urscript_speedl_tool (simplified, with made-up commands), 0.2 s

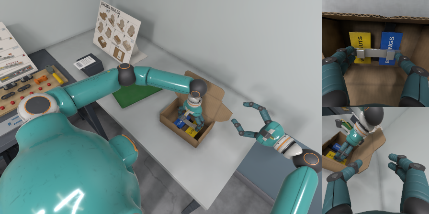R 318 525 370, -54 15 83, 45 -78 43, 60, tips 0 -39 146, 12 38 147, -12 38 147. L 153 707 452, 1 100 0, -75 1 66, 94, tips 0 55 146, 12 -56 147, -12 -56 147. Base. Camera 759, 2 80 61, 100 -2 0

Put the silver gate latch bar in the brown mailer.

right: speedl(in_tool([0.000, 0.000, 0.000, 0.00, 0.00, 0.00]), a=5)
right: rq_move(133)
right: set_thumb([0.000, 0.000, 0.000])
right: set_index([0.000, 0.000, 0.000])
right: set_middle([0.000, 0.000, 0.000])
left: speedl(in_tool([0.000, 0.000, 0.000, 0.00, 0.00, 0.00]), a=5)
left: rq_move(96)
left: set_thumb([0.000, 0.062, 0.003])
left: set_index([0.000, -0.041, -0.005])
left: set_middle([0.000, -0.043, -0.004])
set_base([0.000, 0.000, 0.00])
